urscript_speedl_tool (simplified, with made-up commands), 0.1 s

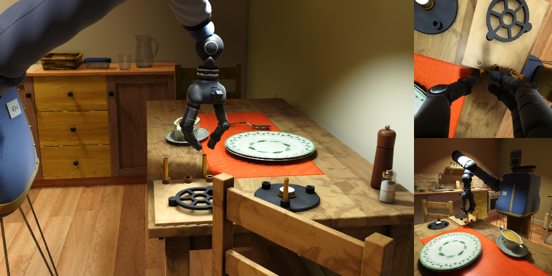R -6 388 1255, -5 100 -8, -93 -8 -35, 21, tips 0 -22 177, 15 21 178, -15 22 178. Base. Camera 1254, 0 29 96, 100 -1 0

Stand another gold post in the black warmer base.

speedl(in_tool([-0.004, -0.005, 0.064, 0.00, 0.00, 0.00]), a=5)
rq_move(219)
set_thumb([0.000, 0.000, 0.000])
set_index([0.000, 0.000, 0.000])
set_middle([0.000, 0.000, 0.000])
set_base([0.000, 0.000, 0.00])
